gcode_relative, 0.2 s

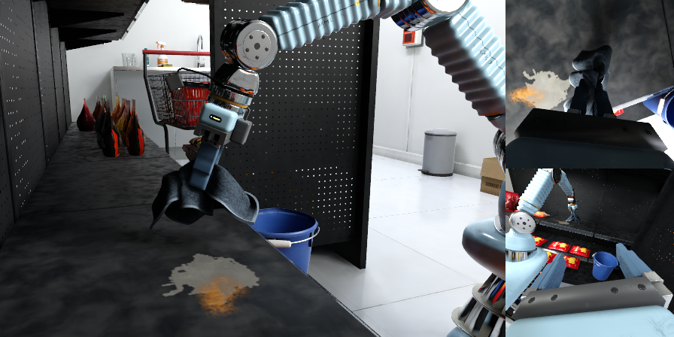R 465 -116 608, -11 99 -9, 92 14 37, 94. L 192 789 474, 17 30 -94, 87 -49 0, 16. Camera -448 944 618, 92 -35 -19, -36 -93 0

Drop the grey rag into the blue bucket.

T2 G91 G1 X29.1 Y-22.1 Z29.1 A-0.6 B0.5 C-3.5 S8.1
